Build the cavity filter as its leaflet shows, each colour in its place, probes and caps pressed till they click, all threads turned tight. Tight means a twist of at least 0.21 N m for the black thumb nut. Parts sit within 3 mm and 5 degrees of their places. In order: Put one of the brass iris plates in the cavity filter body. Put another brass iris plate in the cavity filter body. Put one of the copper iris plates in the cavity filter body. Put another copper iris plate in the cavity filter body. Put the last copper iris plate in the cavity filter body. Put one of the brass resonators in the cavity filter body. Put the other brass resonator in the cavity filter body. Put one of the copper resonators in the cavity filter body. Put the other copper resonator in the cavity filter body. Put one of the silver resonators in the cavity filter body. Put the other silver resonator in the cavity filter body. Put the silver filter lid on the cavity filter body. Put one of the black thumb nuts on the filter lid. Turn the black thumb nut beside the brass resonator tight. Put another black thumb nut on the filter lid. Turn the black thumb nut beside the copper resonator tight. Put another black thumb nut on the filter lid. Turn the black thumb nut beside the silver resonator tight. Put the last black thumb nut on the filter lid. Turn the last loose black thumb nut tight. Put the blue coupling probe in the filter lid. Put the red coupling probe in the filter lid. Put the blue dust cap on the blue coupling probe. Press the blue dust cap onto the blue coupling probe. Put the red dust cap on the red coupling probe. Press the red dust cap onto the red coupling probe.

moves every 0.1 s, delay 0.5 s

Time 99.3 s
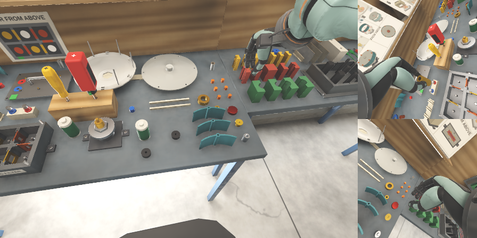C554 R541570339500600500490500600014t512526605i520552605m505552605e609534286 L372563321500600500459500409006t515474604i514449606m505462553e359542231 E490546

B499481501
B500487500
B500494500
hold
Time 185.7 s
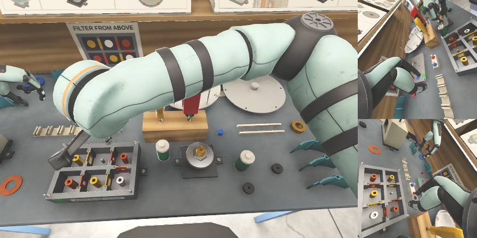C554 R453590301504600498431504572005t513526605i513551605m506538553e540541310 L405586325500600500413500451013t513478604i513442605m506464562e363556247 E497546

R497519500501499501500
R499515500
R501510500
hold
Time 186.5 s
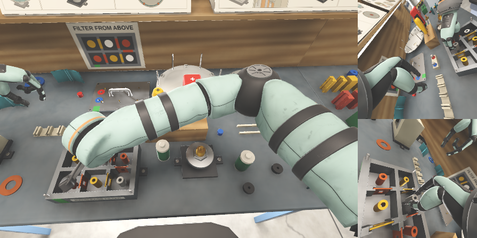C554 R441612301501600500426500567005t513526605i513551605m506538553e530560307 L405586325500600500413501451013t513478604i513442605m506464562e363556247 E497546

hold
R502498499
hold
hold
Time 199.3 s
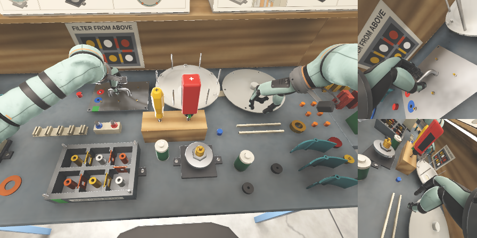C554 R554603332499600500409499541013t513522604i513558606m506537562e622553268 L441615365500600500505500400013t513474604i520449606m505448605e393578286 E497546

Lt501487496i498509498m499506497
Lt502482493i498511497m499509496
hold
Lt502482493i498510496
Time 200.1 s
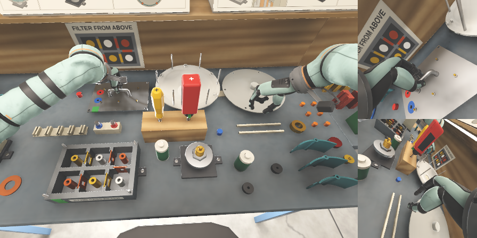C554 R554603332499600500409499541013t513522604i513558606m506537562e622553268 L441615365500600500505500400005t513470604i520453605m505453605e392578286 E497546

Le497484504
Le496477505
Le496475506
Le498482505
L499498499500499500500
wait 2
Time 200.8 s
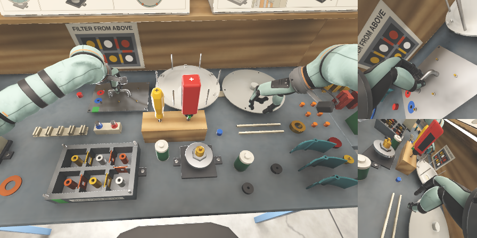C554 R554603332499600500409499541013t513522604i513558606m506537562e622553268 L441616365500600500505500400005t513470604i520453605m505453605e392575286 E497546

R499488498 L499489496
R499479498500500499500 L497479491
R499480498 L492469483
R499485498 L489462474
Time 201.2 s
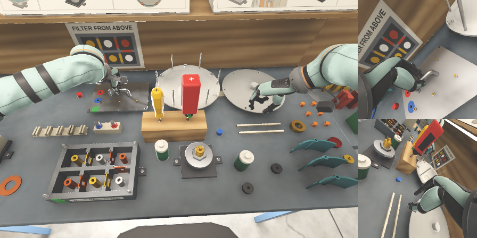C554 R554603332499600500409499541013t513522604i513558606m506537562e622553268 L441616365500600500506500400005t513470604i520453605m505453605e390567288 E497546

R500491498 L485459469
R500496498 L483459468
L483460467
L483461466
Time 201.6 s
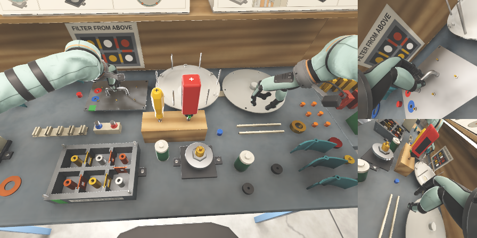C554 R554597332500600500409500541013t513522604i513558606m506537562e622551267 L440610362500600500506500400005t513470604i520453605m505452605e388565286 E497546

L484461465
L485462464
L487464466
L489467470
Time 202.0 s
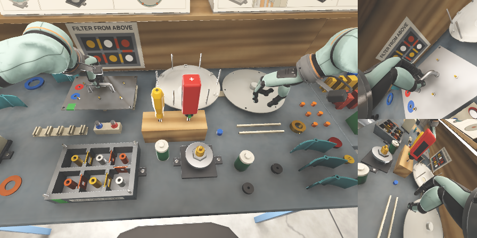C554 R554595332500600500409500541013t513522604i513558606m506537562e622549268 L434594349500600501506501400005t513470604i520453605m505452605e379555279 E497546

L492475478
L495484486
L498491493
hold
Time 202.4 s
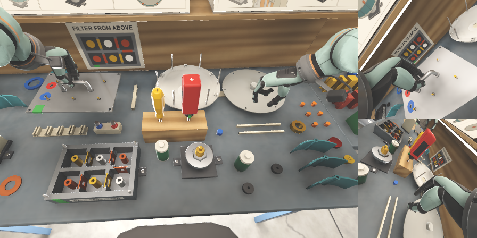C554 R554595332500600500409500541013t513522604i513558606m506537562e622550268 L427578334500600501506501400005t513470604i520453605m505452605e370543266 E497546

hold
hold
hold
hold
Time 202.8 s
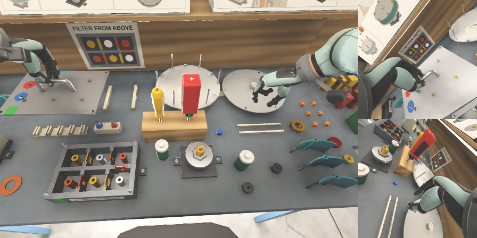C554 R554595332500600500409500541013t513522604i513558606m506537562e622550268 L424570326500600500506500400005t513470604i520453605m505452605e367535257 E497546

hold
R501499499 L501497498
hold
hold
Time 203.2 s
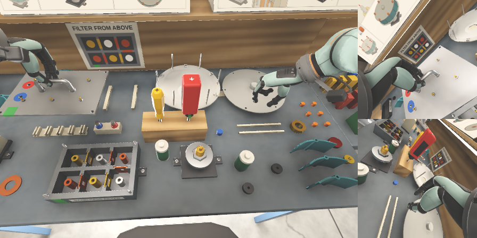C554 R554595332500600500409500541013t513522604i513558606m506537562e622550268 L424570326500600500506500400005t513470604i520453605m505452605e367535256 E497546

hold
B498502500
B491508500
B481516499
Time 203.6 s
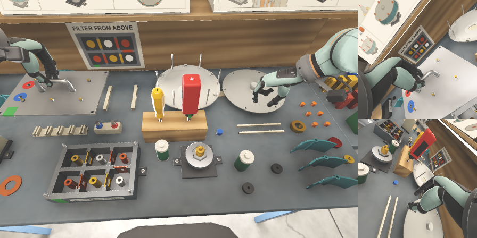C554 R554595332500600500409500541013t513522604i513558606m506537562e622550268 L424570326500600500506500400005t513470604i520453605m505452605e367535256 E497546

B471524499
L494495493501500499500 B464531499
L495496494 B458536499
B455539499
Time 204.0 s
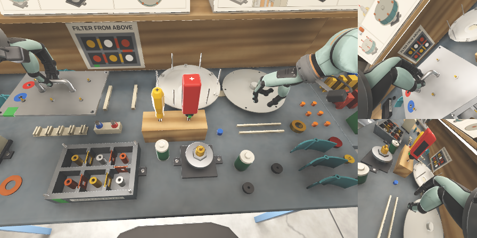C554 R554595332500600500409500541013t513522604i513558606m506537562e622550268 L424570326500600500506500400005t513470604i520453605m505452605e367535256 E497546

B454540499
B455539499
B459535499
R502499499 B465530499
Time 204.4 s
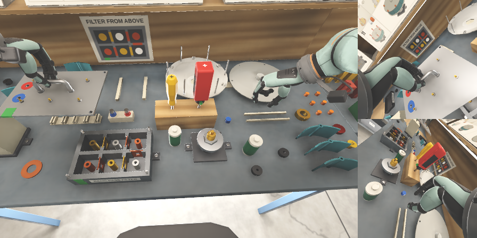C554 R554595331500600500409500541013t513522604i513558606m506537562e623549270 L424569325500600500506500400005t513470604i520453605m505452605e368534257 E497546

B472524500
B481517500
B491508500
hold
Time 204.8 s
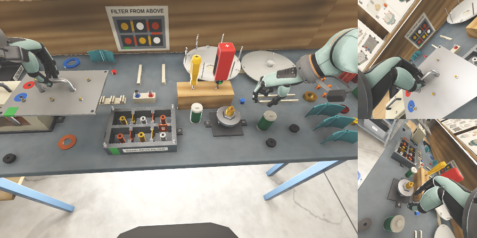C554 R554595333500600500409500541013t513522604i513558606m506537562e624550271 L424570326500600500506500400005t513470604i520453605m505452605e369535259 E497546

hold
hold
hold
hold
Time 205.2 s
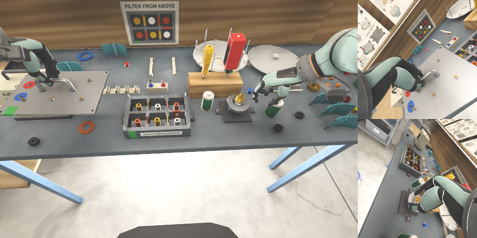C554 R555595333501600500409501541013t513522604i513558606m506537562e624550271 L425570327501600500506500400005t513470604i520453605m505452605e369535259 E497546

hold
hold
hold
hold
